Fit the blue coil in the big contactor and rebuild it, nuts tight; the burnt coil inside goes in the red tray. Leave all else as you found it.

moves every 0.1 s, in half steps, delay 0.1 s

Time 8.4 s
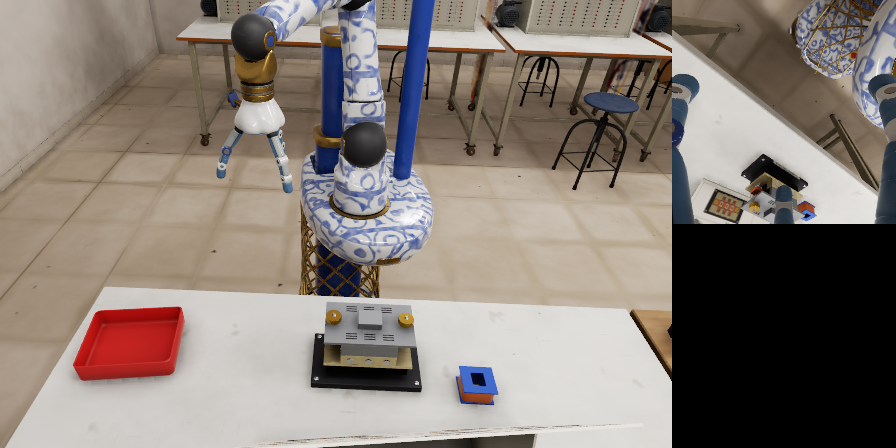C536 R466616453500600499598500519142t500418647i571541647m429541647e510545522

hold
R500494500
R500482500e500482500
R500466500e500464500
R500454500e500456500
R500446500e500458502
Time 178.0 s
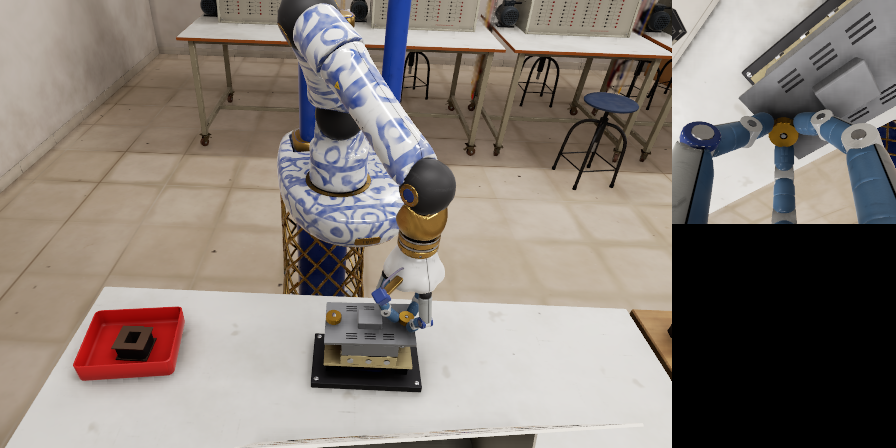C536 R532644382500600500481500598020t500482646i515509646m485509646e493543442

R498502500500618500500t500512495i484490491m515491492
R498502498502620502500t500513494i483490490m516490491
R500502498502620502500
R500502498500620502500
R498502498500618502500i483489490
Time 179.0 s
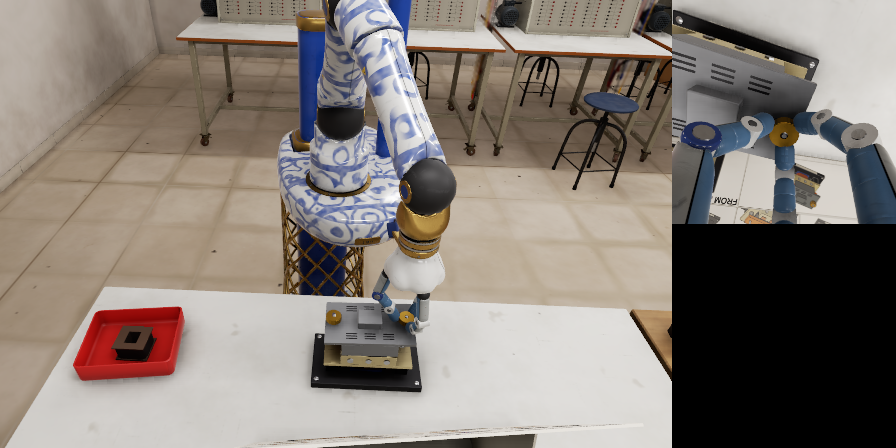C536 R532644382500600500594500466020t500482646i516509646m485510646e508538446

R496504498500618502500
R496502498500618502500
R496502498500620500500i481491490
R494504498500618500500
R494504500500618502500
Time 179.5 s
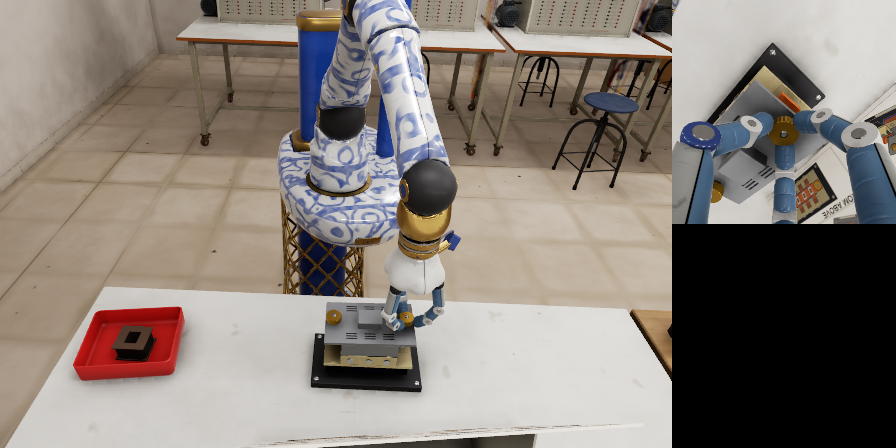C536 R532644382501600500510500400020t500481646i516508646m486509646e515538448

R494502500500618502500
R496502500500620502500m514491492
R496504500502620502500
R496504500502618502500
R494502500500620502500
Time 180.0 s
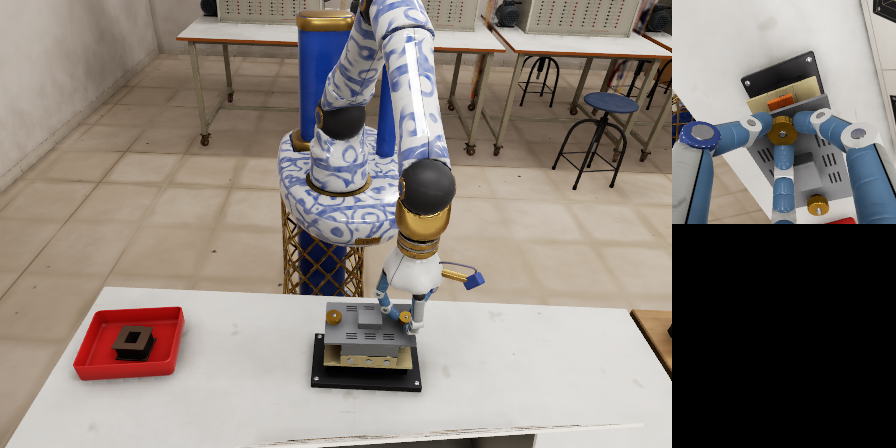C536 R532644382501600500410501457020t500481646i516508646m485508646e524538450

R496502500500618502500
R496502500500618502500i483492491
R496502500500620502500e524506504
R496504500500620502500
R496502500500620502500t500515493i485491492m517493491
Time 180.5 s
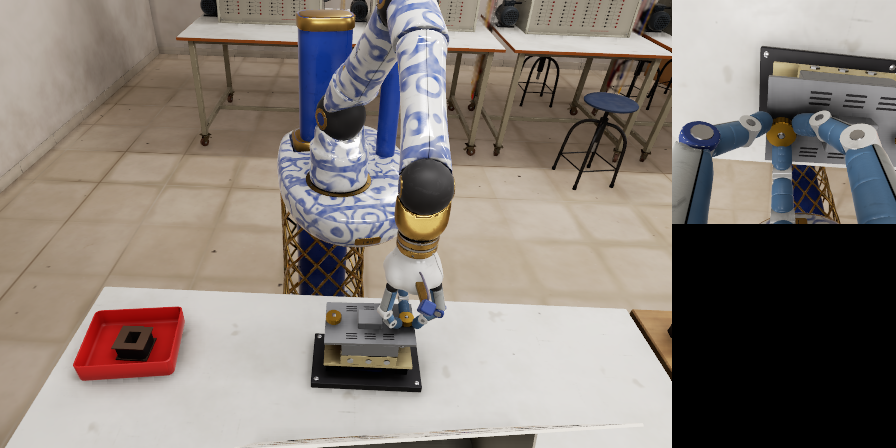C536 R532644382501600500415501553020t500480646i514509646m484507646e529539452

R498502498500618502500
R496504498502612502500t500511495i490493494m514494493e546518503
R496502498502570502500t500503499i496497498m505497498e540518503
R496502498500524502500t500498500i500499500m500499500
Ri501500500m499499500e514508502
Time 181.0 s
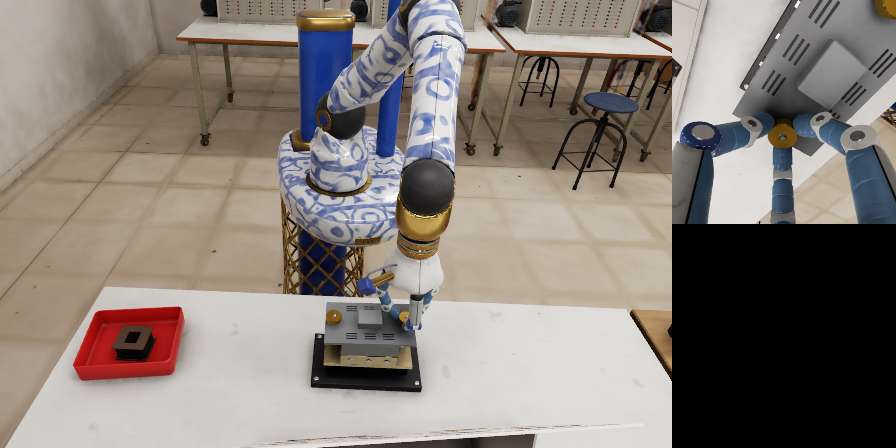C536 R533644382501600500496500600021t500482646i514510646m482509646e539542453

R496502498500490500500t500497500i502500499m499499499
R498502500500448500500t500497500m500500499
R498502500500404500500t500494500i507503500m497502499
R500500500500386500500t500495501i508504501m496505500
R502498500500382500500i507503501m496505500
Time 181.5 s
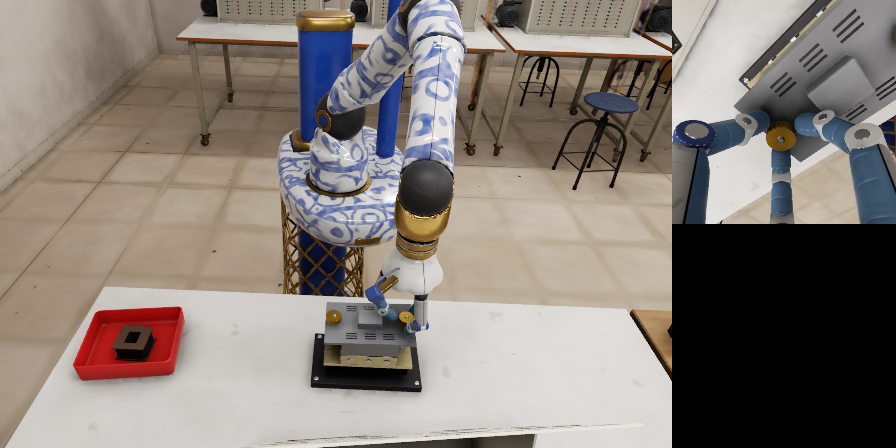C536 R532644382500600500461500592028t500477646i516511645m478509646e537542453

R500500500500382498500i507503501m498503500
R498500500500382498500t500499500i506502501m500501500
R500500500500382498500i502501500
R502498500500382498500
R500498500500382498500i499499500
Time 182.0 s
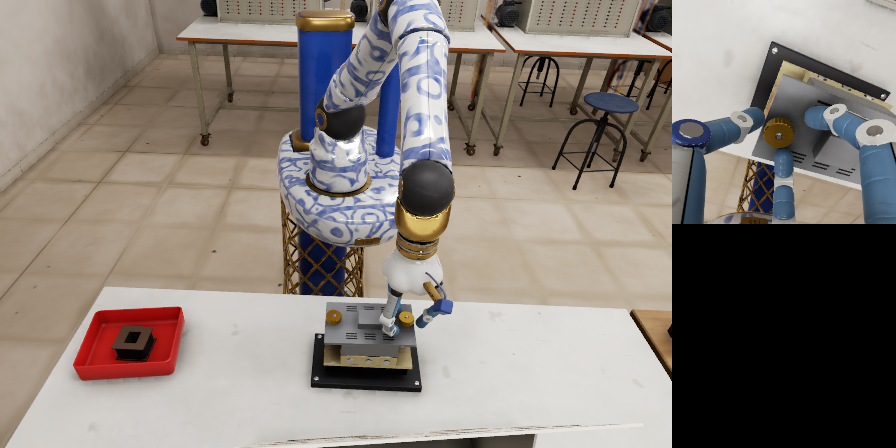C536 R532644382500600500400500506040t500473647i525514647m476514646e529539451

R500500500500382500500
R500500500500382500500
R500500500500382498500
R498500500502382498500
R498500500500382498500m498503501
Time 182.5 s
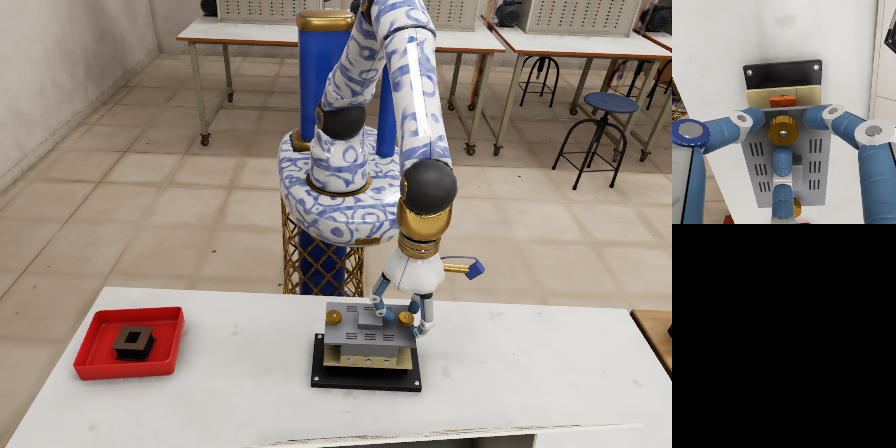C536 R532644382500600499451500413038t500473647i524514646m477512646e521538450

R500500498500384498500
R500500500500382498500
R500500500500382500500
R500500500500382500500m500499500
R500500500500384498500
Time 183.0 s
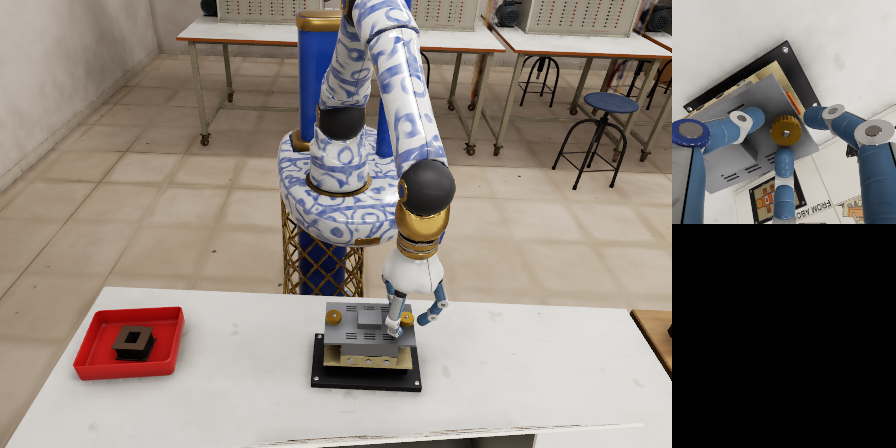C536 R532644382500600499566500425039t500473647i524513646m476514647e512538448

R500500500500382498500e480502494
R500498500500382500500
R502498500500384500500
R500500500500382498500
R500500500500382498500
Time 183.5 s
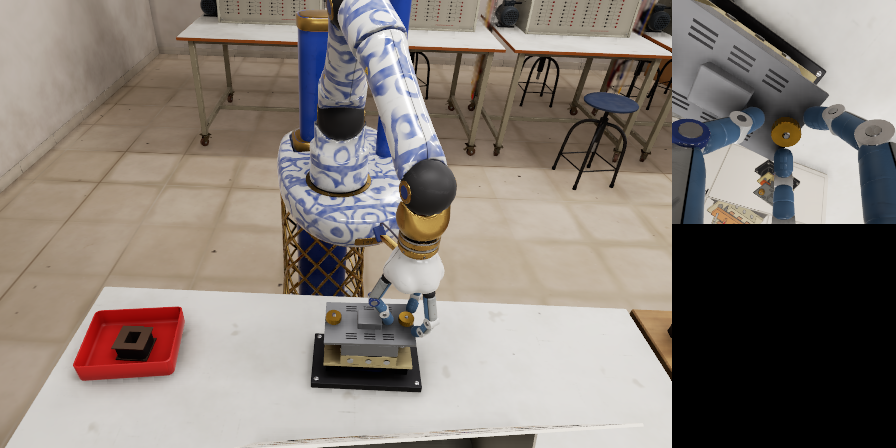C536 R532644382500600500599500515039t500473647i524513646m476513647e508539446

R500498502500382498500
R502498502500384498500t500503500i498499500m503499500
R500500500498382498500t500505500i496498500m505498500
R500500498498382498500t500505500i496498500
R500500500500382500500t500505500i496498500m504498500
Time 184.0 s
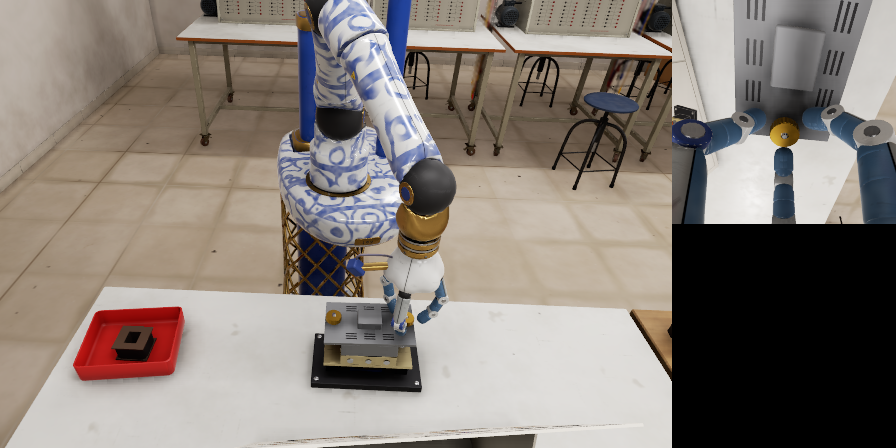C536 R532644382501600500519500598033t500476647i522512647m479512647e498541444

R500498500500390500500t500505500i496498500m504497500
R500500500500432498500t500505500i496498500m504497500
R500500500500476498500t500505500i496498500m502499500
Rt500500499i496497500m500501500
Rt500501499i499499499m503499499
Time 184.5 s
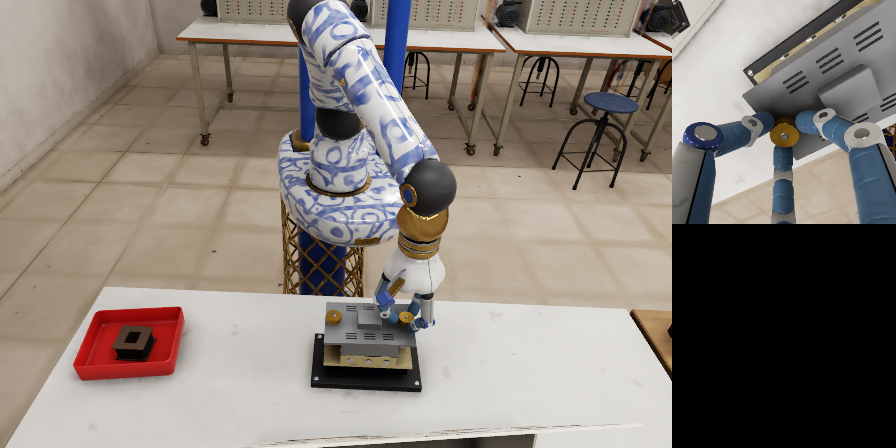C536 R532644382501600500457500590023t500482647i517510647m481510647e494543442

R500500502500510500500t500507497i493496496m510495496
R500500502500550502500t500512496i488493494m515492493
R500500500500594502500i488494494m514492493
R498500500500616502500t500511495i487494493m514491492
R498500502500618500500t500512494i484494492m515489491
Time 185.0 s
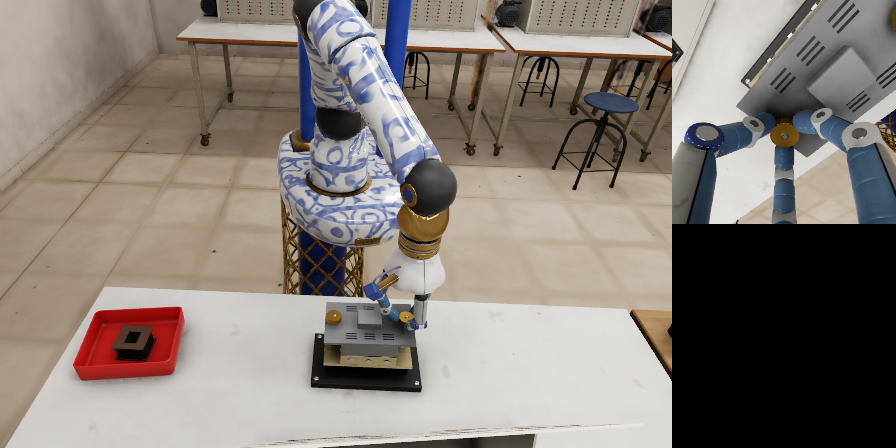C536 R532644382500600500492500600021t500483647i516508646m483510647e497541443

R500500502500618500500t500513493i482494491m517488490
R500500500502618502500
R500498500502618502500m518488490
R500500500500618502500t500513494i482493491
R500500500500618502500
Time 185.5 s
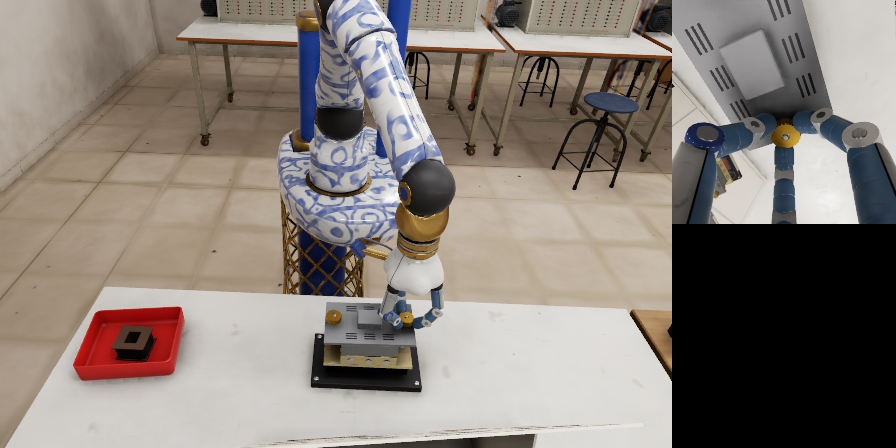C536 R532644382500600500586500551020t500484646i516508646m483510647e505539446

R500500498500620502500
R500500498500618500500i481494490m517487490
R500500498500618500500
R500500498500620502500
R498500496500620502500
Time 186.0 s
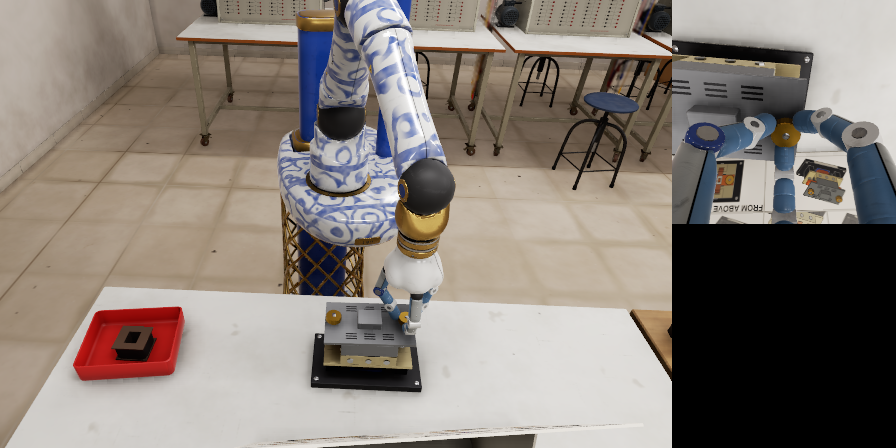C536 R532644382501600500577499436020t500484646i517508646m484509646e514538448

R498500496500618500500
R496500496500618500500
R496500496500616502500i480495490m516488490
R496500496500616502500
R496500496500620502500
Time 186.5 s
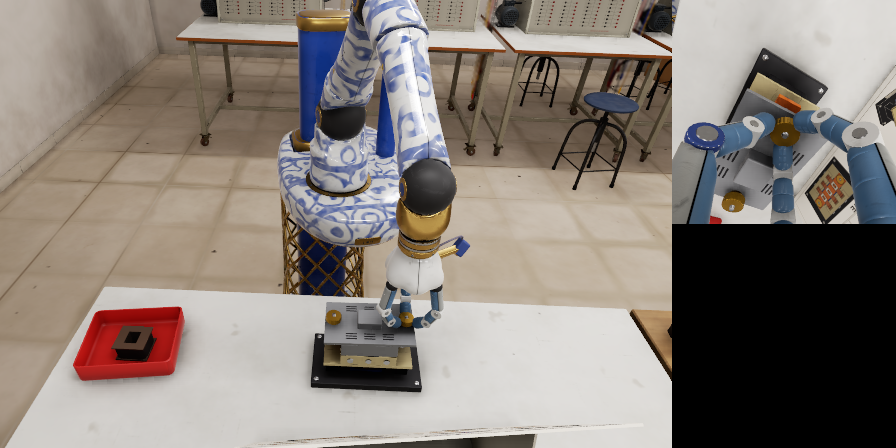C536 R533644382501600500488500401020t500483647i516508646m484508646e519538449

R494500498500618502500m517491491
R494500498500618502500
R494500498500618502500i483493491m518493491
R494500498500618502500
R494500500500618502500
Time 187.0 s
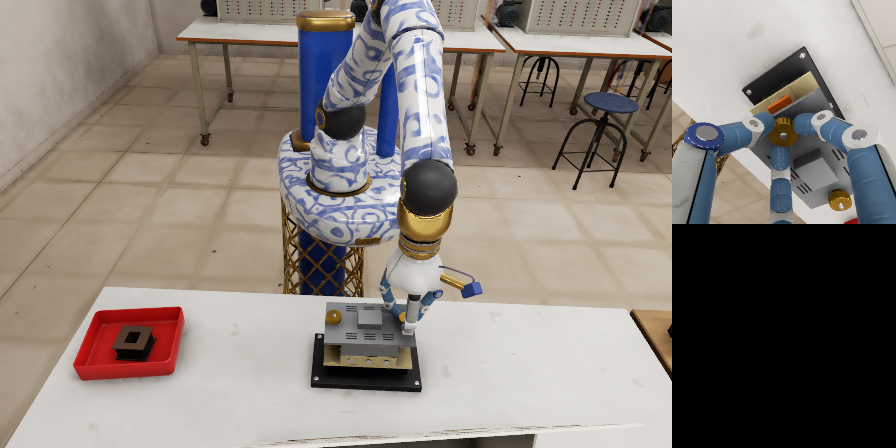C536 R533644382501600500405501468020t500482647i514509646m482506647e527539451

R494500500500618502500
R494500500500618502500
R494500500500618502500t500515493i485492492m519492490
R494500500500618502500
R494500500500618502500
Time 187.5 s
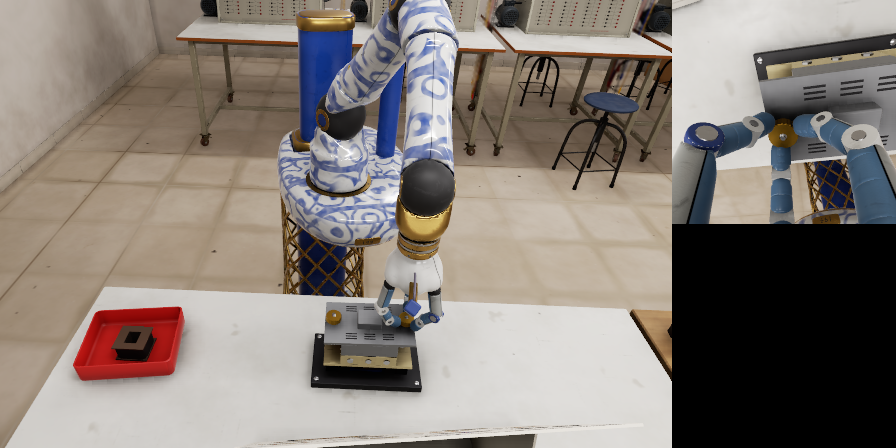C536 R533644382501600500430501571020t500483647i514510646m482507647e535541452

R496500500500612502500t500511495i489493494m516494493
R496498500502568502500t500503498i496497498m506497498
R496500500502522502500t500499500i500499500m500499500
R496500500t500498500i501500500m499500500
R498500500500490502500t500498500i501501499m499500499
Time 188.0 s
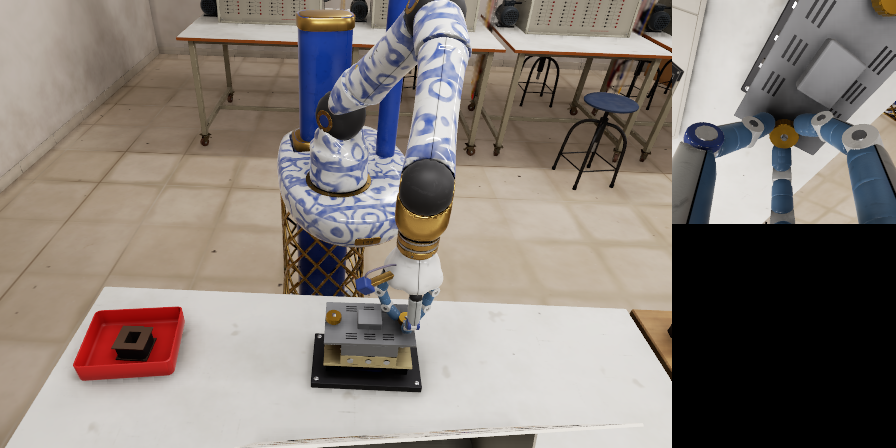C536 R533644382501600500497500600022t500482647i515510646m480509648e541544453

R498500500500450500500t500497500i502501499m499500499
R498502500500406500500t500494500i505503500m497502499
R498500502500386500500t500492500i507503501m495505499
R500500502500382498500i506503501m497505499
R500500500500380498500t500497500i505501501m500503500
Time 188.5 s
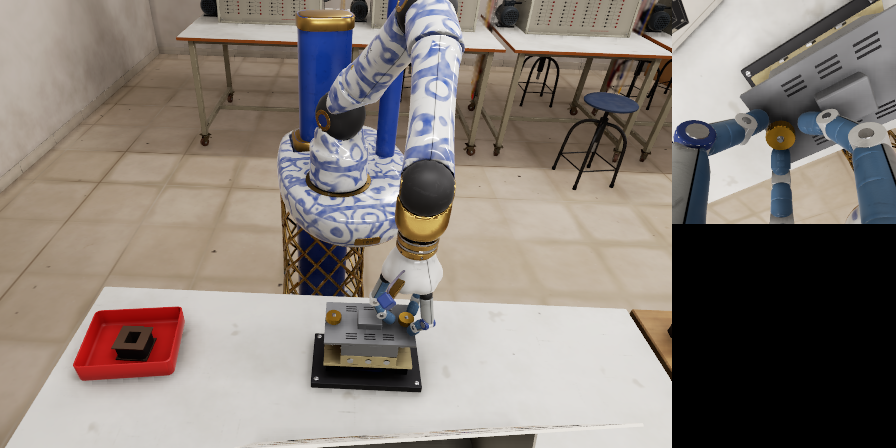C536 R532644382500600500442500582033t500475647i519512646m476511647e536541453

R500500500500382498500i504501501
R502498500500382498500
R500498500500382498500
R500500500500382500500
R500500500500382500500
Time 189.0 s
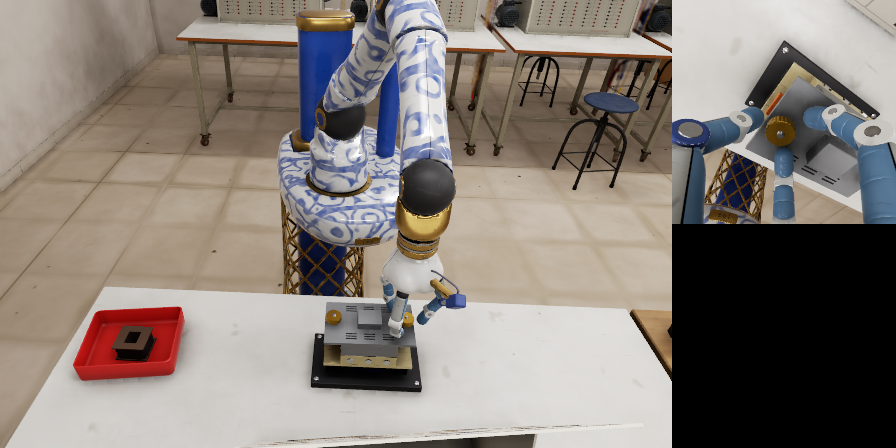C536 R532644382501600500401500483039t500472647i524514647m476514647e527539451

R500500500500382498500
R500500500500384498500
R500500500500384498500
R500500500502382498500m498503501
R500500500502382498500
